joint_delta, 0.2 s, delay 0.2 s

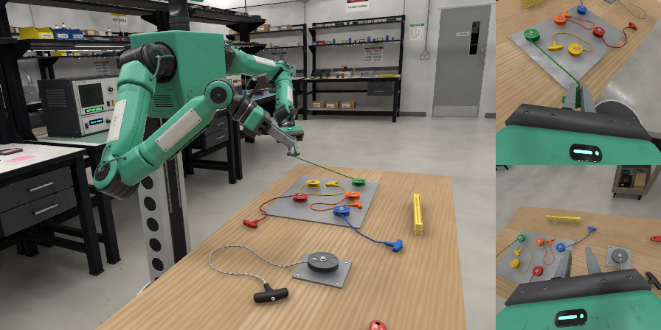R joints 13 40 3 122 -129 75 -1, 596 -340 269, 73 32 -61, 40 -92 0, 27. L joints 61 69 -106 130 17 -21 -137, 428 177 98, 44 -63 -64, -82 -57 -1, 10. Torso joints 756. Camera 917 -1211 477, -43 86 -28, 90 44 -5

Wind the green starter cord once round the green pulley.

R499500501501501500500500 L578341463472579464463490
